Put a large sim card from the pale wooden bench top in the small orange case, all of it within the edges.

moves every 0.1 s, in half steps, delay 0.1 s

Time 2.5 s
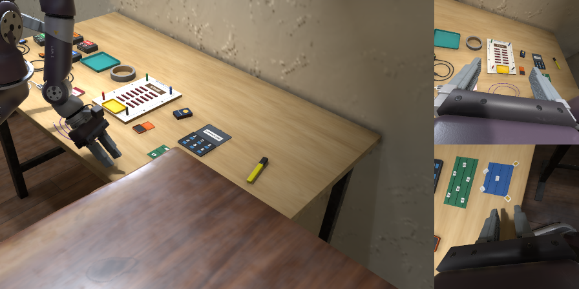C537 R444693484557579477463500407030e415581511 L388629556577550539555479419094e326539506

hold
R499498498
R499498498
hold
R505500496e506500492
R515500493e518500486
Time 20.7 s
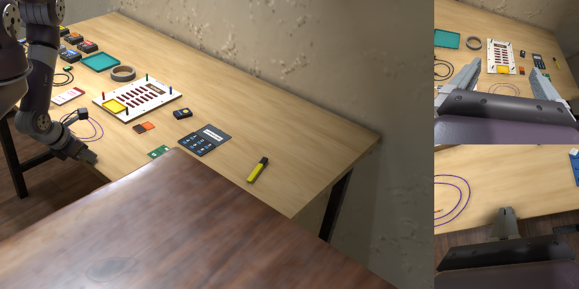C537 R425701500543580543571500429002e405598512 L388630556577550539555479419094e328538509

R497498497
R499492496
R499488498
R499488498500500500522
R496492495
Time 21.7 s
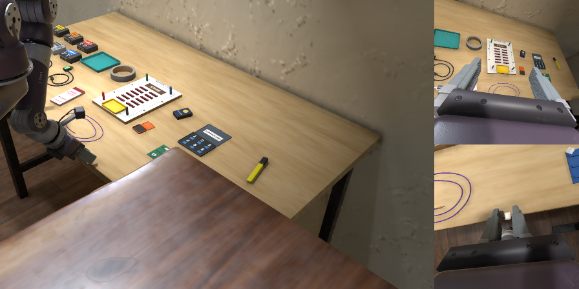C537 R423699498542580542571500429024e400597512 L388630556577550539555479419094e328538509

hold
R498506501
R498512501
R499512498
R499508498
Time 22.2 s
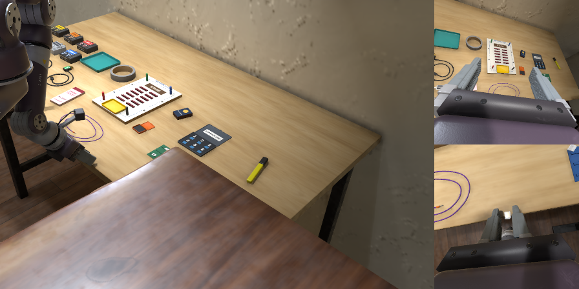C537 R423701498542580543571500429024e400599512 L388630556577550539555479419094e328538509

hold
hold
R499500498500500500495
hold
hold
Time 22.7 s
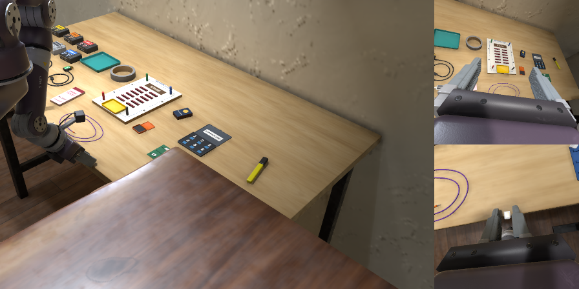C537 R423702498542580543571500429019e400600512 L388630556577550539555479419094e328538509

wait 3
R499500498500500500497
hold
hold
R500500500500500500497
hold
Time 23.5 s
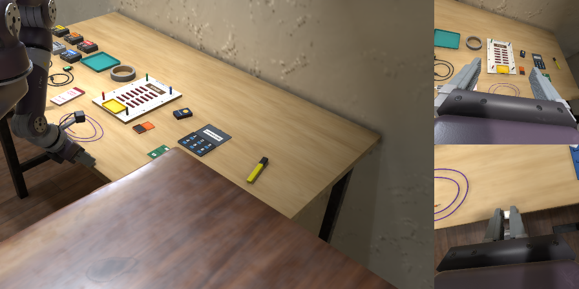C537 R423702498542580543571500430013e400600512 L388630556577550539555479419094e328538509

R500500500500500500497
hold
hold
R502492499
R503484501
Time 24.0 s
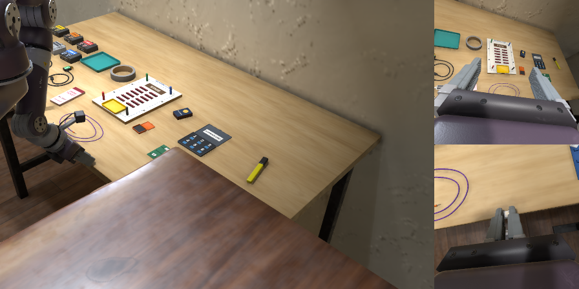C537 R423702498542580543571500430012e400600512 L388630556577550539555479419094e328538509

R508476512
R516470524
R530470541500502500500
R541476556500504500500
R546484565499504503500
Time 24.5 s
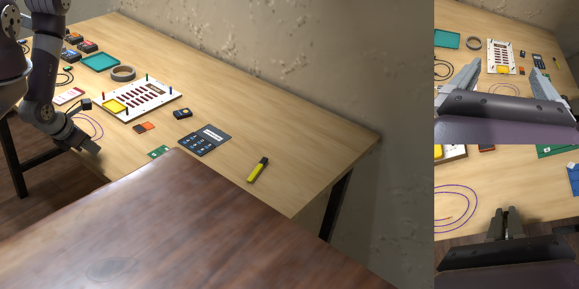C537 R430695507543580542570500428012e413589514 L388630556578550539555479419094e328538509

R548488569499504503500
R548492569
R546494571500504500500
R546500569498504501500
R541504562499504503500
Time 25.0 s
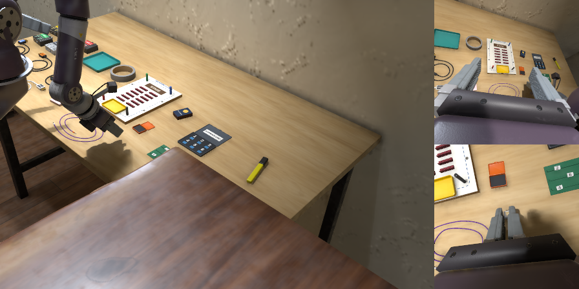C537 R443694525543581539567500426012e423580516 L388630556577550539555479419094e328538509

R529504545
R518504528500502500500
R508502512
R501498502
hold
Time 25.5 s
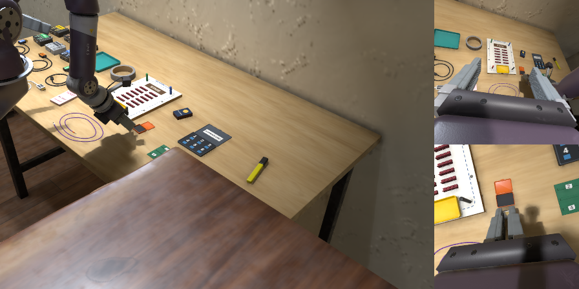C537 R448695533543582538566500425012e425579517 L388630556577550539555479419094e328538509

hold
R503498503498500501500
R507500508499500503500e514498512
R513500513497500503500e526498527 Le500500500
R518502515496500506500e532498534 Le499502498
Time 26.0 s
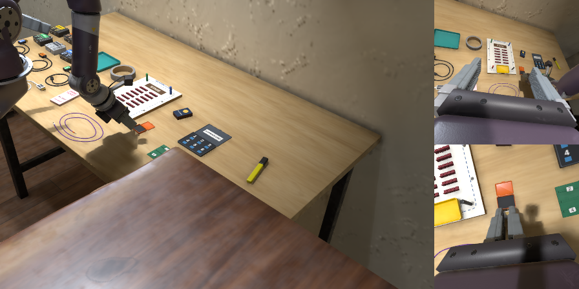C537 R449695534542583537566500425012e428579520 L388629556577550539555479419094e328538509

R521504518496500506500e536498532 Le499502496
R520506517496500506500
R515510514497500505500
R510512511499500503500
R503514503
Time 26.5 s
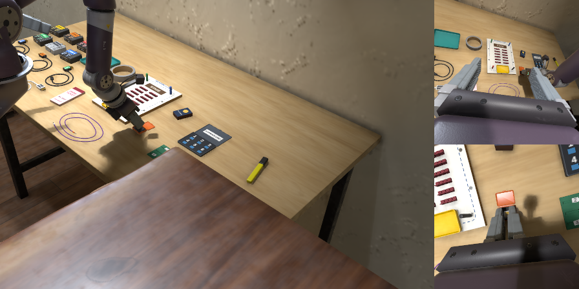C537 R454698539538586534566500425012e434580523 L388630556577550539555479419094e327538509

R499512498e514516523
R497508499500500500500
hold
R497502497
R499500498
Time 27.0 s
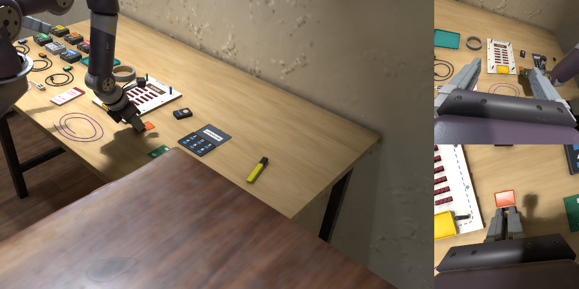C537 R454700539537587533566500425012e436582526 L388630556577550539555479419094e327538509

hold
hold
R499500498500500500503
hold
hold
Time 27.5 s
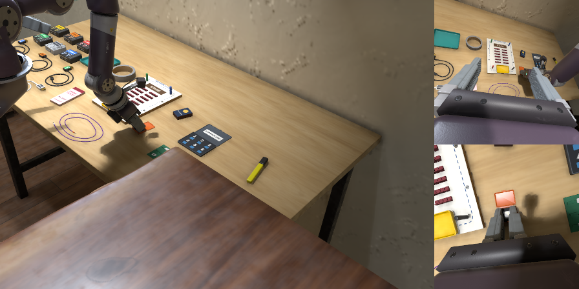C537 R454700538537586534566500425014e436582526 L388630556577550539555479419094e327538509

R500494500
R498486501
R497470499
R494456496501500497525
R488442489503500495500
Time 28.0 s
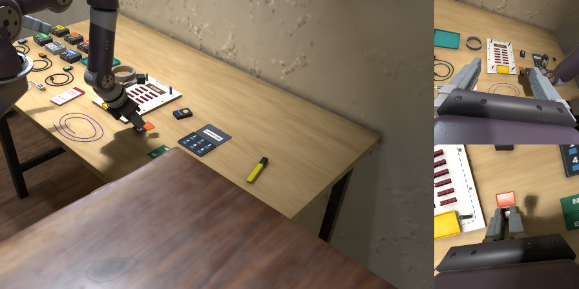C537 R454696538537586534566500425016e436579526 L388630556577550539555479419094e327538509

R482432483504500494500
R473428475506500494500
R467430471506500494500
R470448474504500494500
R480468483
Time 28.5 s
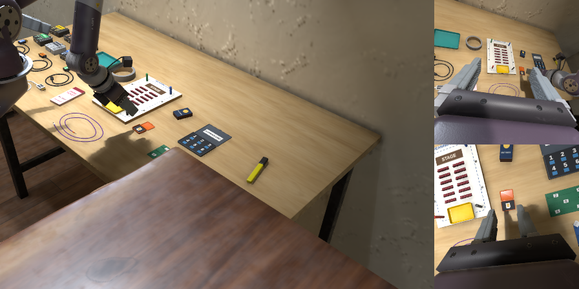C537 R448679533542583537566500425040e431566526 L388630556577550539555479419094e327538509

R489484491501500497500
hold
hold
hold
hold
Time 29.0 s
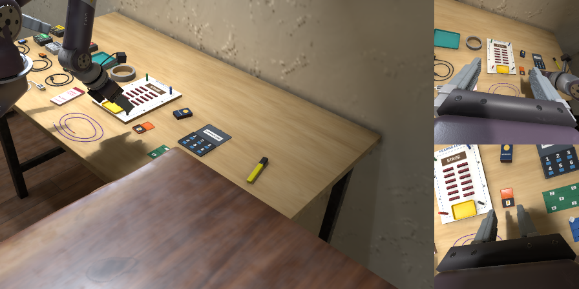C537 R446676531543582538566500425040e428563527 L388630556577550539555479419094e327538509

hold
hold
hold
hold
hold
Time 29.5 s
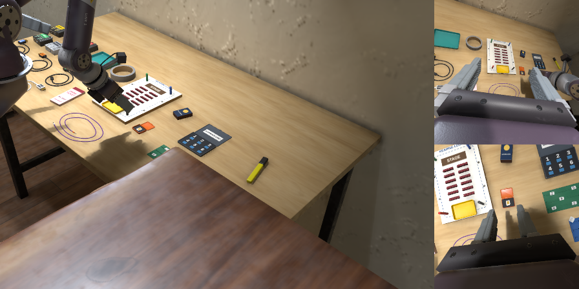C537 R446676531543582538566500425040e428563527 L388630556577550539555479419094e327538509

done
